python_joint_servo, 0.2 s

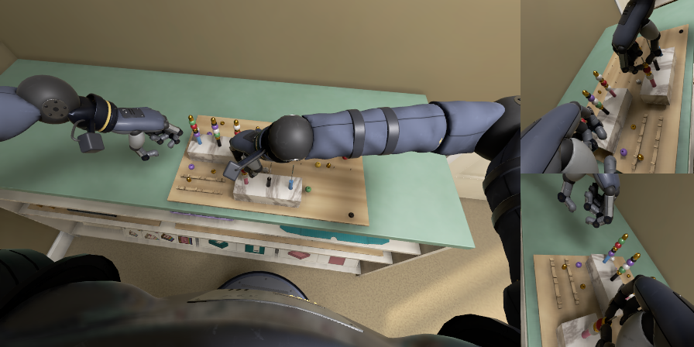R joints 80 19 -98 117 45 -62 65, 403 90 130, -5 5 -100, 70 72 0, 2, tips 18 34 106, 18 57 108, 7 45 62, -10 43 56, -22 42 51. L joints 105 88 -118 128 91 -43 -7, 401 280 162, -5 -5 -100, -71 70 0, 13, tips 17 -27 106, 17 -66 108, 7 -44 74, -10 -40 66, -21 -39 60. Torso joints 714. Base. Head 8 60. Camera 116 10 609, 50 7 -86, 14 -99 0
right.servo_j([1.395, 0.330, -1.708, 2.046, 0.793, -1.073, 1.128])
right.gripper.move(0.002)
right.move_thumb(0.018, 0.034, 0.106)
right.move_index(0.018, 0.057, 0.108)
right.move_middle(0.007, 0.045, 0.062)
right.move_ring(-0.010, 0.043, 0.056)
right.move_little(-0.022, 0.042, 0.051)
left.servo_j([1.840, 1.536, -2.058, 2.226, 1.592, -0.757, -0.127])
left.gripper.move(0.013)
left.move_thumb(0.017, -0.027, 0.106)
left.move_index(0.017, -0.066, 0.108)
left.move_middle(0.007, -0.044, 0.074)
left.move_ring(-0.010, -0.040, 0.066)
left.move_little(-0.021, -0.039, 0.060)
torso.move(0.714)
base.move(0.000, 0.000, 0.000)
head.move(0.143, 1.044)

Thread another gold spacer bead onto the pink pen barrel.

right.servo_j([1.395, 0.331, -1.708, 2.044, 0.794, -1.072, 1.127])
right.gripper.move(0.003)
right.move_thumb(0.018, 0.032, 0.106)
right.move_index(0.018, 0.059, 0.108)
right.move_middle(0.007, 0.044, 0.064)
right.move_ring(-0.010, 0.042, 0.056)
right.move_little(-0.021, 0.041, 0.052)
left.servo_j([1.851, 1.473, -2.026, 2.155, 1.655, -0.776, -0.148])
left.gripper.move(0.015)
left.move_thumb(0.017, -0.026, 0.107)
left.move_index(0.017, -0.068, 0.108)
left.move_ring(-0.010, -0.040, 0.065)
